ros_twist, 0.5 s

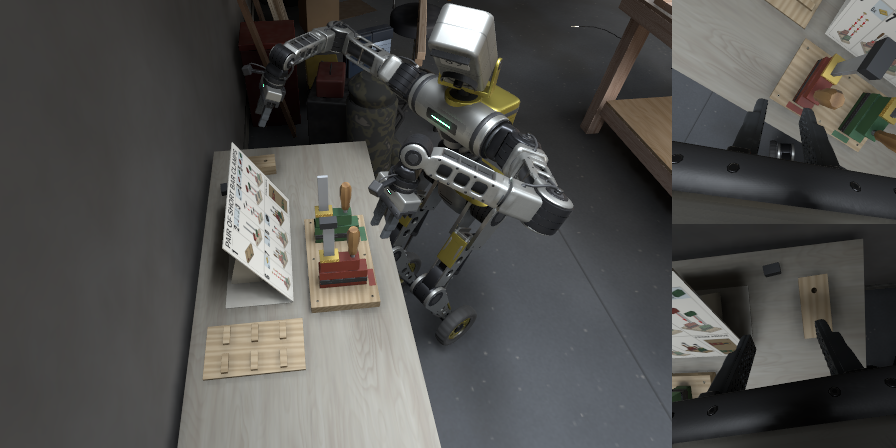R 465 -438 272, 39 -15 -91, -35 -94 0, 64. L 481 196 324, 32 -5 -94, -15 -99 0, 35. Base. Camera 963 720 1102, -38 -56 -74, -82 57 -1

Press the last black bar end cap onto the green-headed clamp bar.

right_twist: {linear: {x: 0.161, y: -0.050, z: -0.153}, angular: {x: 0.00, y: 0.02, z: -0.02}}
right_gripper: {position: 0.064}
left_twist: {linear: {x: -0.121, y: 0.206, z: 0.011}, angular: {x: 0.01, y: -0.15, z: 0.72}}
left_gripper: {position: 0.035}
cmd_vel: {linear: {x: 0.000, y: 0.000}, angular: {z: 0.000}}
